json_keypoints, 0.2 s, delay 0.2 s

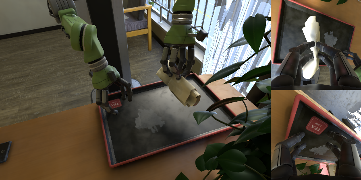R 575 -55 26, 31 22 -92, -56 83 1, 60, tips 19 -38 146, 18 38 147, -18 38 146, -18 -38 146. L 612 144 130, 35 -19 -92, 17 -95 26, 0, tips 18 7 147, 18 -9 147, -18 -8 145, -18 9 145. Camera 995 -88 465, -72 17 -67, 29 95 -7
{"right": {"points": [537.8, -81.2, 136.9, 597.5, -87.9, 25.5, 552.4, -21.4, 26.3], "thumb": [18.6, -38.3, 146.4], "index": [18.4, 38.0, 146.5], "middle": [-18.4, 37.7, 146.2], "ring": [-18.4, -37.6, 146.2]}, "left": {"points": [570.3, 166.7, 240.1, 613.8, 134.3, 132.5, 610.4, 153.4, 127.3], "thumb": [17.8, 6.8, 146.6], "index": [18.4, -9.2, 146.9], "middle": [-18.4, -7.7, 144.8], "ring": [-18.4, 8.9, 145.4]}}

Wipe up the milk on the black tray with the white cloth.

{"right": {"points": [536.2, -83.8, 146.0, 596.5, -91.7, 34.5, 550.0, -22.8, 35.5], "thumb": [18.9, -39.5, 146.6], "index": [18.4, 39.8, 147.3], "middle": [-18.4, 38.0, 146.2], "ring": [-18.4, -38.0, 146.2]}, "left": {"points": [571.0, 166.7, 239.6, 614.4, 134.2, 132.0, 611.1, 153.3, 126.8], "thumb": [18.3, -27.4, 122.2], "index": [18.4, 37.8, 108.8], "middle": [-18.4, 34.7, 112.1], "ring": [-18.4, -34.6, 112.1]}}
